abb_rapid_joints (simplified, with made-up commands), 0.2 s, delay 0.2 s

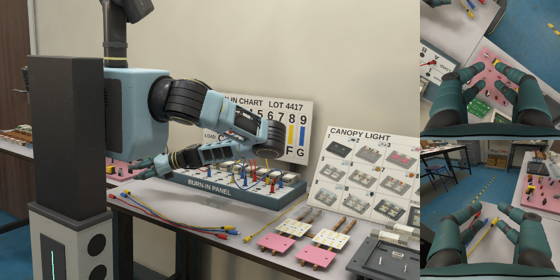R joints 65 31 -106 111 139 -22 2, 255 125 98, -34 88 -34, 93 37 1, 25, tips 19 -20 131, 19 20 131, -19 20 131, -19 -20 131. L joints 109 85 -99 116 108 -103 -22, 357 349 234, -17 -12 -98, -57 82 0, 16, tips 19 16 131, 19 -16 131, -19 -16 131, -19 16 131. Torso joints 701. Base. Camera -661 -820 504, 80 56 -22, 58 -81 3
T_ROB_R: MoveAbsJ [65.5,30.9,-106.1,111.0,138.5,-22.0,1.7], v10, fine, tool0;
T_ROB_R: g_MoveTo 24.5;
T_ROB_R: Set_thumb [18.6,-20.4,131.2];
T_ROB_R: Set_index [18.6,20.3,131.1];
T_ROB_R: Set_middle [-18.6,20.3,130.9];
T_ROB_R: Set_ring [-18.6,-20.2,130.9];
T_ROB_L: MoveAbsJ [109.4,85.0,-99.1,115.7,107.5,-103.1,-22.1], v10, fine, tool0;
T_ROB_L: g_MoveTo 15.9;
T_ROB_L: Set_thumb [18.6,16.0,131.1];
T_ROB_L: Set_index [18.6,-16.1,131.2];
T_ROB_L: Set_middle [-18.6,-15.8,130.8];
T_ROB_L: Set_ring [-18.6,16.1,130.8];
Set_torso [701.0];
Set_base [0.0,0.0,0.0];

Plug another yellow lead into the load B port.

T_ROB_R: MoveAbsJ [44.8,28.2,-96.9,101.7,138.9,-20.7,-11.0], v500, fine, tool0;
T_ROB_R: g_MoveTo 24.4;
T_ROB_R: Set_middle [-18.6,20.6,130.9];
T_ROB_R: Set_ring [-18.6,-20.1,130.9];
T_ROB_L: MoveAbsJ [109.3,84.8,-99.2,115.5,107.5,-103.1,-22.1], v10, fine, tool0;
T_ROB_L: g_MoveTo 15.5;
T_ROB_L: Set_thumb [18.5,16.1,131.3];
T_ROB_L: Set_index [18.6,-15.6,131.4];
T_ROB_L: Set_middle [-18.6,-15.8,130.9];
T_ROB_L: Set_ring [-18.6,16.2,130.8];
Set_base [-0.1,-0.1,0.0];
